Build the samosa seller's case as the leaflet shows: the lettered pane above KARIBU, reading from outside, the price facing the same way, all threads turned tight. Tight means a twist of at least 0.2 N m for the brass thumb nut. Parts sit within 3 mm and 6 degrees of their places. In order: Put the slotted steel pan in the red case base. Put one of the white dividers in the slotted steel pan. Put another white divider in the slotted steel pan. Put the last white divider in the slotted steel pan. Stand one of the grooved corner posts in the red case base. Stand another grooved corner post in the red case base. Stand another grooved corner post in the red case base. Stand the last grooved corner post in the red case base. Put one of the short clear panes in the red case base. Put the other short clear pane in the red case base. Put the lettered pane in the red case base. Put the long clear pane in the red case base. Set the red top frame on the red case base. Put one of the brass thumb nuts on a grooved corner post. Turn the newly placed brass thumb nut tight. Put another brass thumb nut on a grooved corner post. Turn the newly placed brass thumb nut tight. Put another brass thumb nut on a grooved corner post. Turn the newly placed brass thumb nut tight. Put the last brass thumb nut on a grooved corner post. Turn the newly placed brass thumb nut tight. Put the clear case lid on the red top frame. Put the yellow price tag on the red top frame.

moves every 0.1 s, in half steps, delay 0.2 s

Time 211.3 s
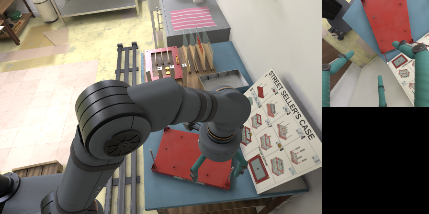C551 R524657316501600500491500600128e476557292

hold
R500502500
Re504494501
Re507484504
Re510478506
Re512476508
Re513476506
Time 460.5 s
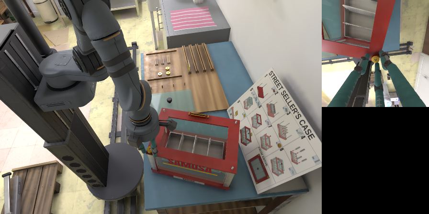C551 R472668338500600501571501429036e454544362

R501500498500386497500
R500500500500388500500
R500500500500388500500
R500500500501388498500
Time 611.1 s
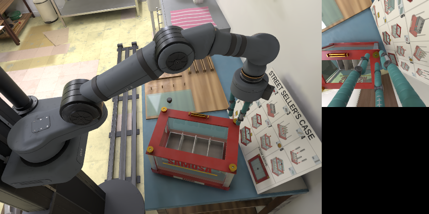C551 R555661364499600500591501542036e499575354

R500500500
hold
hold
hold
R500514500
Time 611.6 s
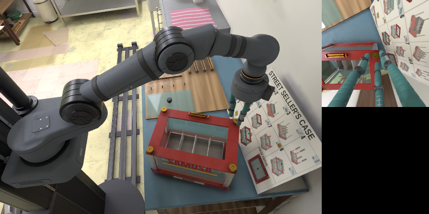C551 R555661364500600500591500542036e499575354

R500528500
R500534500
R501528498500498497463
R500516497
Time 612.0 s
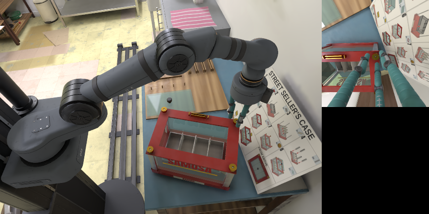C551 R555665364499600500591500542036e499576354

R500504500500500500500
hold
hold
hold
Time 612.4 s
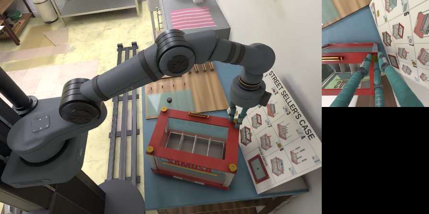C551 R555667364500600500590500543023e499577354

hold
hold
R500500500501508498500
R502500501500548500500
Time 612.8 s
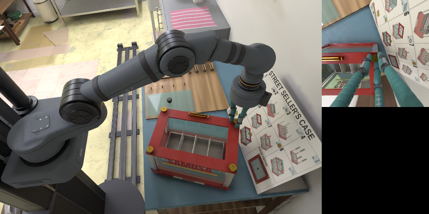C551 R555668364500600500590500543022e500578354

R502500501500594500500
R502500501500618500500
R502500501498624499500
R501500498499624502500
